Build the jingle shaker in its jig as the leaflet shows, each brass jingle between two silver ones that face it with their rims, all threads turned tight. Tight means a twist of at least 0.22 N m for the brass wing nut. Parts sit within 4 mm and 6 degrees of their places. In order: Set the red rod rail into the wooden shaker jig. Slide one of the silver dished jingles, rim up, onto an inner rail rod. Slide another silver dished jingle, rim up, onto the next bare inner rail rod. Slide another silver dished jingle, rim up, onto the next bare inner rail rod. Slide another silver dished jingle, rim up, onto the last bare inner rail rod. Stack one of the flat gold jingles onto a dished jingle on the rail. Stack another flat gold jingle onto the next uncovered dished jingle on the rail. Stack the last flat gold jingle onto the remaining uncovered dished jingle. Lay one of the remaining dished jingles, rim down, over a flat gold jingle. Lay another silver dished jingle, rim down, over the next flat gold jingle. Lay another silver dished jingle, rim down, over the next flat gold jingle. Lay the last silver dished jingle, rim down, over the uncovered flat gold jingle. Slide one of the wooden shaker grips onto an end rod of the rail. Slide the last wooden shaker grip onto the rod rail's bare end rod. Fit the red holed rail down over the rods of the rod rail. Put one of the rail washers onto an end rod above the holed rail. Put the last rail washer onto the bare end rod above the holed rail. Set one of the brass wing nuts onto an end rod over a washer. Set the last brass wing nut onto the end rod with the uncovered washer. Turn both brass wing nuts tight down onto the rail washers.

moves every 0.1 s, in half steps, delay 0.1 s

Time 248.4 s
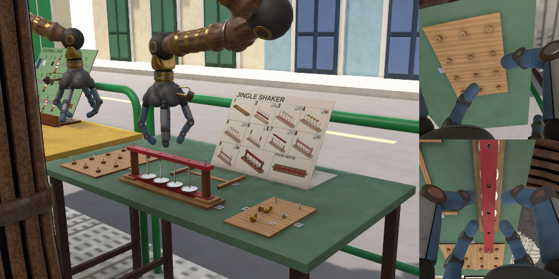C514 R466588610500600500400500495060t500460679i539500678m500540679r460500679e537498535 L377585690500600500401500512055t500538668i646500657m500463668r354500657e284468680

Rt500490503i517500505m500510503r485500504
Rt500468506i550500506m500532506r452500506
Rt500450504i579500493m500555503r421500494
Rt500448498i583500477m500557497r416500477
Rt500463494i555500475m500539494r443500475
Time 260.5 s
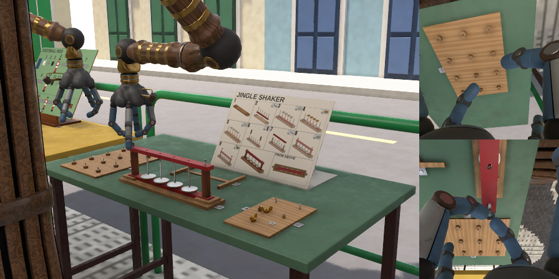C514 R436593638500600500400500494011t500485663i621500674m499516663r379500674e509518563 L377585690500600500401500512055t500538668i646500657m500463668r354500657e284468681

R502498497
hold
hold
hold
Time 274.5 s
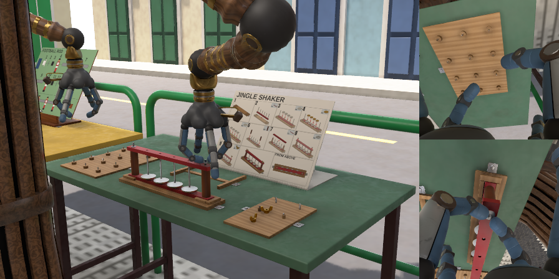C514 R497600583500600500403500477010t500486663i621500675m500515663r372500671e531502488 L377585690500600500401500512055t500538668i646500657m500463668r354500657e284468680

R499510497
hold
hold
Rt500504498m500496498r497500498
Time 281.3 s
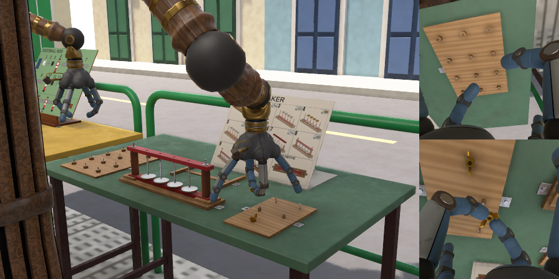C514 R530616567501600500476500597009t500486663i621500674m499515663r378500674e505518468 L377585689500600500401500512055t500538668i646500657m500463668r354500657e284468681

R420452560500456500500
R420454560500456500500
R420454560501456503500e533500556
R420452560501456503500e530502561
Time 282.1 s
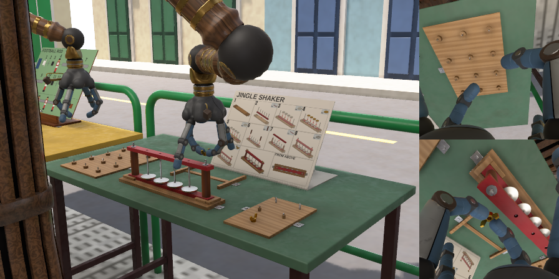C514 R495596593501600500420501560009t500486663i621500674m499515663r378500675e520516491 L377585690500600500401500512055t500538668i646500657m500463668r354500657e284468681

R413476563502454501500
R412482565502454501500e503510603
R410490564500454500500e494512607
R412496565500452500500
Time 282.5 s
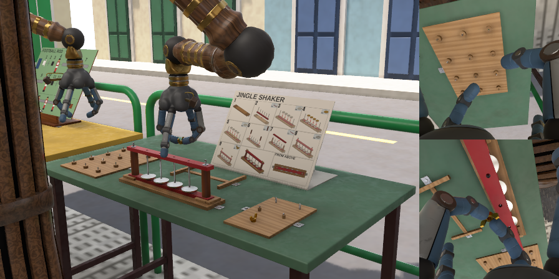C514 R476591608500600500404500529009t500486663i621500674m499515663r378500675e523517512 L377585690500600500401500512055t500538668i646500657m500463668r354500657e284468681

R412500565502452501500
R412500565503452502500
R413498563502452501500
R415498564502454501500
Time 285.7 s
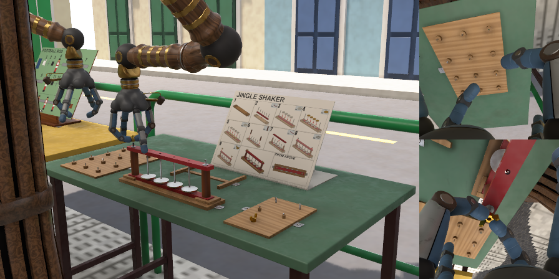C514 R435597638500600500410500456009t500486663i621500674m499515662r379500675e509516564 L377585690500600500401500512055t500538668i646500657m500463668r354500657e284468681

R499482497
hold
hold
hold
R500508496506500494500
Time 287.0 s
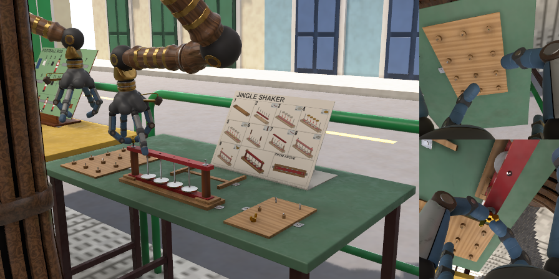C514 R436598638505600506410507456009t500486663i621500674m499515662r379500675e509517564 L377585690500600500401500512055t500538668i646500657m500463668r354500657e284468681

hold
hold
hold
R500502496
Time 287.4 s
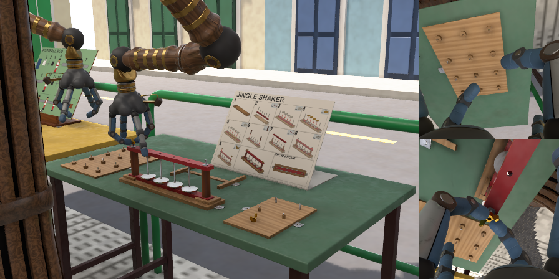C514 R436599638505600506410507456009t500486663i621500674m499515662r379500675e509517564 L377585690500600500401500512055t500538668i646500657m500463668r354500657e284468681

R500506496
R500508496
R501508498501504498500m502495497
R499504497501522498500
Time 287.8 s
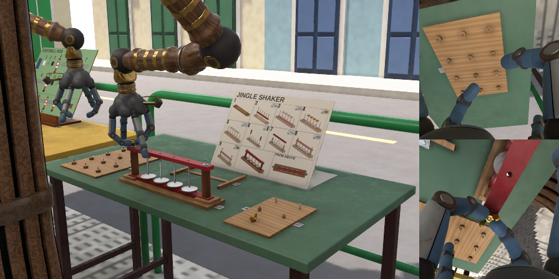C514 R436600638505600506410507456009t500486663i621500674m499515662r379500675e509517564 L377585690500600500401500512055t500538668i646500657m500463668r354500657e284468681

R499502497500544500500
R501502498500572500500
R499502497500594500500
R500502496500604500500m498496498
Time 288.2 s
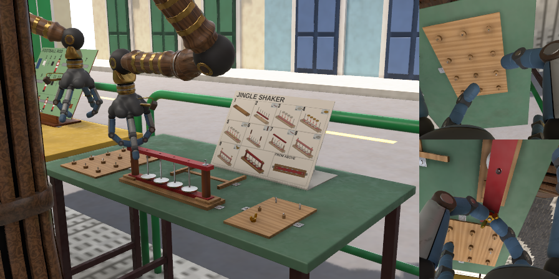C514 R436601638507600504401507487009t500486663i621500674m502515662r379500675e503523560 L377585690500600500401500512055t500538668i646500657m500463668r354500657e284468681

R500500496501606498500
R499500497501606498500
R499500497501604498500
R499500497501604498500e431536479
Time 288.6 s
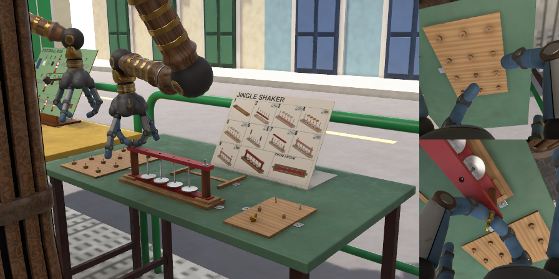C514 R436601638507600497421507561009t500486663i621500674m502514662r379500675e488535552 L377585690500600500401500512055t500538668i646500657m500463668r354500657e284468681

R499500497501606498500
R499500497501606498500
R500500496501600498500
R502500497501582498500t500504497m497497499e462512490
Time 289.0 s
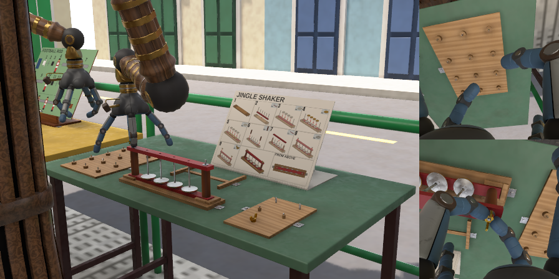C514 R436601637503600493488508599009t500486663i621500674m502514662r379500675e473543547 L377585690500600500401500512055t500538668i646500657m500463668r354500657e284468681

R502500497501560498500
R501500498500532500500
R499500497500510500500
hold
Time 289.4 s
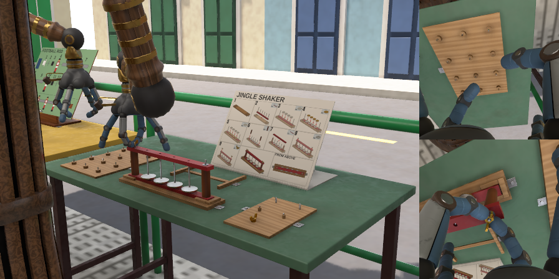C514 R436601637500600492533508594009t500486663i621500674m501514662r379500675e467545544 L377585690500600500401500512055t500538668i646500657m500463668r354500657e284468681

hold
Rt500503498m498497499
Rt500501499m500499499
Rt500499500m500501500
Rt500499500
Rt500498500m500502500
Rt500497500m500503500
Rt500494500i505500498m500506500r495500498
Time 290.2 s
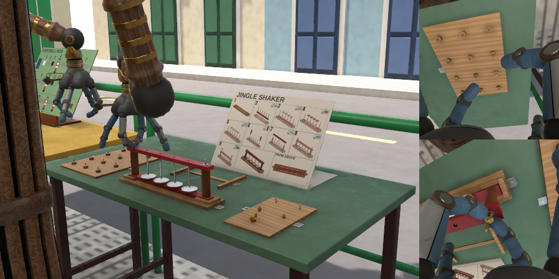C514 R436601637500600492534508594012t500484663i621500674m501516662r379500675e466545544 L377585690500600500401500512055t500538668i646500657m500463668r354500657e284468681

Ri514500491m499505500r486500492
Ri516500489r484500490
Ri516500489r485500490
R502496497i511500492r488500491
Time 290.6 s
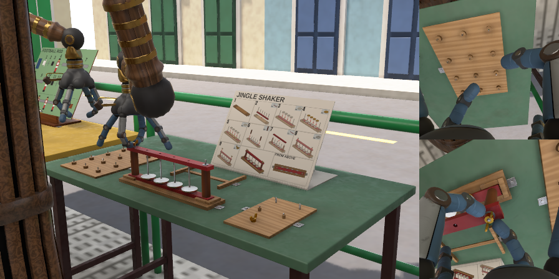C514 R436601637500600492534508594023t500478663i633500668m500521662r367500668e466545544 L377585690500600500401500512055t500538668i646500657m500463668r354500657e284468681

R502480497i507500494r492500493
R500462496i503500497
R501456494i505500496
R508458491500498500500i505500496r498500498
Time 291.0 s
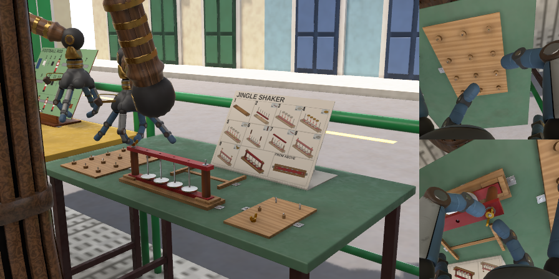C514 R436597637500600492534507594024t500478663i641500662m500521662r356500659e467545545 L377585690500600500401500512055t500538668i646500657m500463668r354500657e284468681

R518472480500492500500i504500496
R527484469500490500500e486510471
R530490464500488500500i502500498e481512464
R531492465501488498500i504500496e502506469
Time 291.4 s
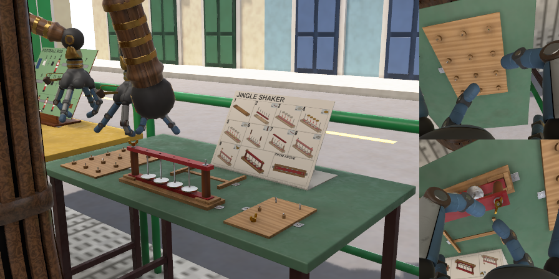C514 R439591634500600492529507595024t500478663i643500660m500521662r354500657e466546541 L377585690500600500401500512055t500538668i646500657m500463668r354500657e284468681

R534496464501488498500e520502472
R534498464500488500500e524500470
R534500464500488500500i503500497e530498471
R532500463498488499500e544492475
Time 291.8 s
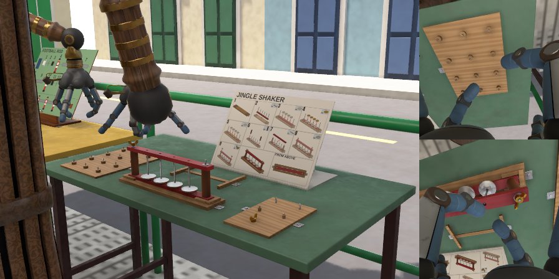C514 R446589627501600494520506598024t500478663i643500660m500521662r354500657e466547533 L377585690500600500401500512055t500538668i646500657m500463668r354500657e284468681

R537498459498486499500i503500497e566486473
R547498451500482500500e594472464
R556500442499480502500e601466452
R564500433499476502500i503500497
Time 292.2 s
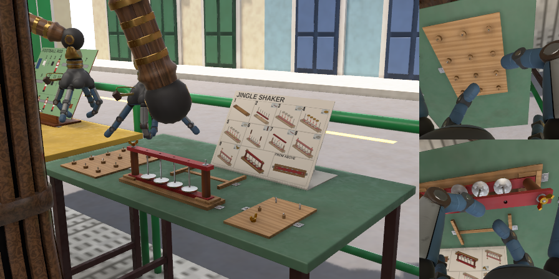C514 R455590619503600495509505599024t500478663i642500661m500522662r354500657e481544525 L377585690500600500401500512055t500538668i646500657m500463668r354500657e284468681

R573498424501472503500
R578498420501472503500
R579498418501472503500i503500497
R579498418499470502500
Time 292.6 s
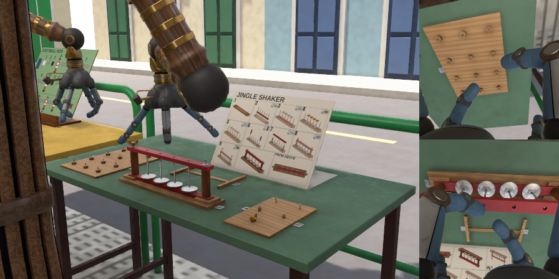C514 R470590603503600496489504599024t500478663i641500662m500522662r354500657e501534508 L377585690500600500401500512055t500538668i646500657m500463668r354500657e284468681

R581498419499470502500i503500497e563434414
R580500421501470503500i503500497e552430412
R578502420502470501500i503500497e546426411
R578510420502470501500i507500494e537424415
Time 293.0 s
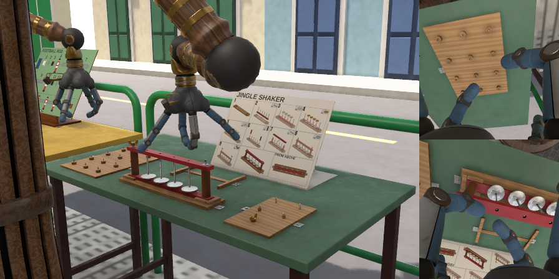C514 R487590586502600498466503594024t500478663i639500663m500522662r354500657e516519488 L377585690500600500401500512055t500538668i646500657m500463668r354500657e284468680

R577522422501472503500
R576536424501474503500i507500493
R572548426499474502500i503500497
R566554432500476500500
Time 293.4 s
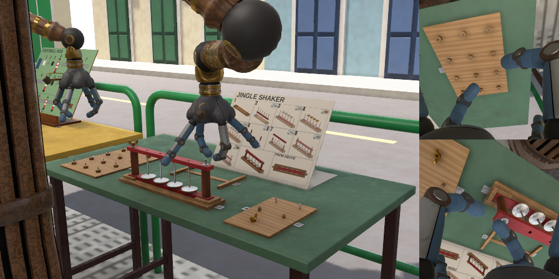C514 R504595570501600499446502584024t500478663i645500659m500522662r354500657e522503470 L377585690500600500401500512055t500538668i646500657m500463668r354500657e284468680

R563560434502476501500
R563564434502476501500i504500496e489480464
R563564434502476501500e486488469
R554556441502480501500e497486482
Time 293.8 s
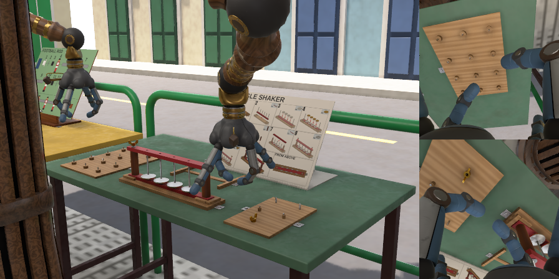C514 R519608556501600500431501573024t500478663i643500660m500522662r354500657e523494461 L378585690500600500401500512055t500538668i646500657m500463668r354500657e284468681

R545544454500484500500i503500497e504486493
R526528471500490500500
R511510488i503500497
R502500497
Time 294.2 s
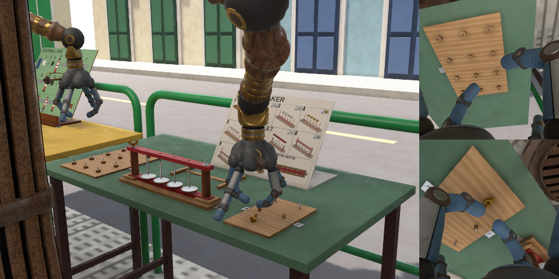C514 R529619546500600500423500563024t500478663i643500661m500522662r354500657e523492458 L378584689500600500401500512055t500538668i646500657m500463668r354500657e284468681

Ri503500497
hold
hold
Ri503500497
R498500499
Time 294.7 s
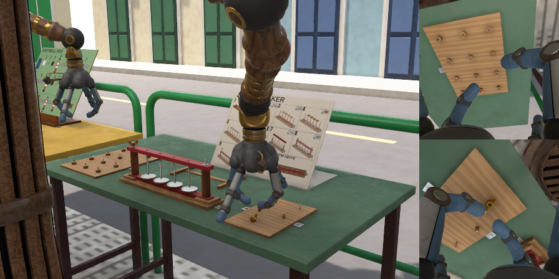C514 R529619545500600500423500563024t500478663i641500662m500522662r354500657e523491458 L378585689500600500401500512055t500538668i646500657m500463668r354500657e284468681

Ri503500497
R497498498i503500497
Ri503500497
Ri503500497
R500502500
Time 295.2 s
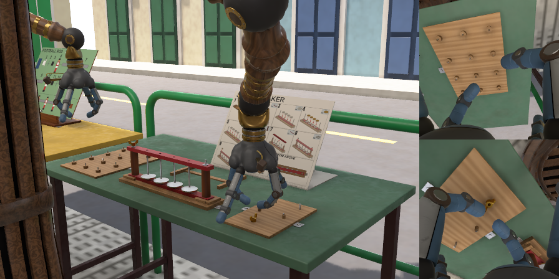C514 R529619545500600500423500563024t500478663i638500664m500522662r354500657e522491458 L378585690500600500401500512055t500538668i646500657m500463668r354500657e284468681

R500520500
R498536499
R497540498
R498536499
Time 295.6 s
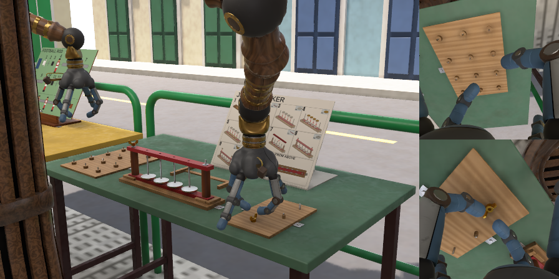C514 R529624545500600500423500563024t500478663i637500665m500522662r354500657e522494459 L378585690500600500401500512055t500538668i646500657m500463668r354500657e284468681

R498526499
R497518501
R498510499
hold
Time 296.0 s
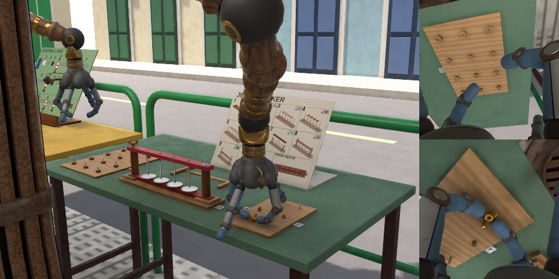C514 R529630546500600500423500563024t500478663i637500665m500522662r354500657e521497462 L378585690500600500401500512055t500538668i646500657m500463668r354500657e284468681

hold
Rt500503500i509500492m500498500
Rt500505500m500496500
Rt500505500m500496500
Rt500505500m500495500
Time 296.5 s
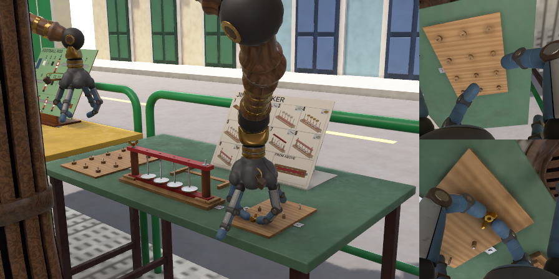C514 R529630546500600500423500563019t500481663i640500663m500520663r354500657e521498462 L378585690500600500401500512055t500538668i646500657m500463668r354500657e284468681

Rt500505500m500495500
Rt500505500m500495500
Rt500501499i504500496m500498499r501500501
Rt500502497i501500499m500496496r505500504
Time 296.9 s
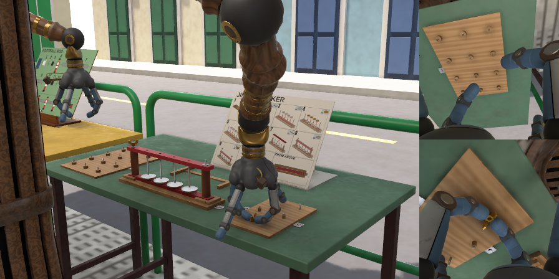C514 R529630546500600500423500563010t500486663i641500662m500516664r354500657e521497462 L377585690500600500401500512055t500538668i646500657m500463668r354500657e284468681

Ri497500502r508500506
Rt500504498i495500504m500494497r508500506
Ri496500503r508500506
Ri499500501r507500505
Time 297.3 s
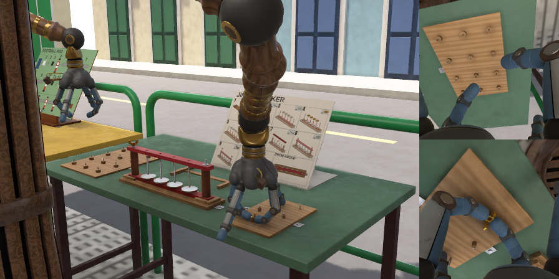C514 R529630546500600500423500563009t500486662i635500667m501515662r361500663e521498462 L378585690500600500401500512055t500538668i646500657m500463668r354500657e284468681

Rm499495497r507500505
R498498499i501500499r508500505
R499492497
R499484497i499500500m499495496r507500505
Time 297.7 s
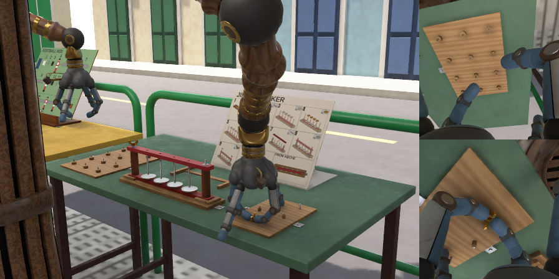C514 R529630546500600501423500563009t500487663i633500669m501515663r366500666e521497461 L377585690500600500401500512055t500538668i646500657m500463668r354500657e284468681

R497472501i497500502r505500504
R493462508500494500500i495500503r505500503
R477448524500478500500i494500503r507500504
R462438543499460502500
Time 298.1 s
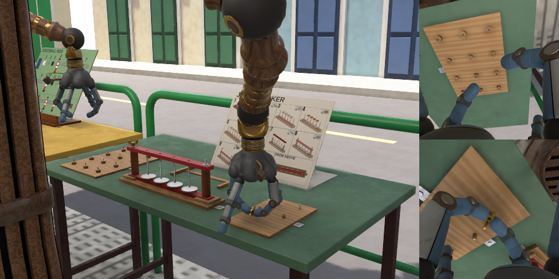C514 R528624546500600500422500562009t500487663i630500670m500515662r373500671e522494460 L378585689500600500401500512055t500538668i646500657m500463668r354500657e284468681

R450438559499448502500i496500502
R443442567500442500500t500504497i495500502e556470564
R440442569500440500500e554474575
R438442568500438500500e554470586
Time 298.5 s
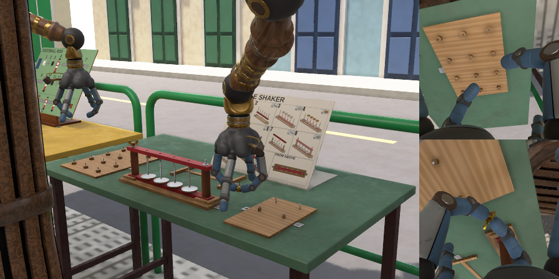C514 R518611558500600500405500530009t500487663i623500673m500515662r379500674e533487470 L378585690500600500401500512055t500538668i646500657m500463668r354500657e284468681

R440442569499438502500e552468594
R440444569499440502500e548468601
R445448563500444500500e540470599
R450456555502450501500
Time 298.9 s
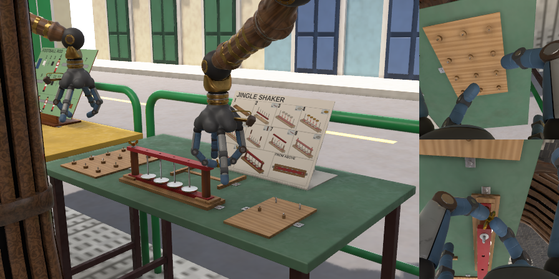C514 R505598573500600500401500483009t500487663i620500674m500515662r379500674e544480490 L377585690500600500401500512055t500538668i646500657m500463668r354500657e284468681

R467478538502464501500
R479502520499480502500
hold
R498502499502498501500
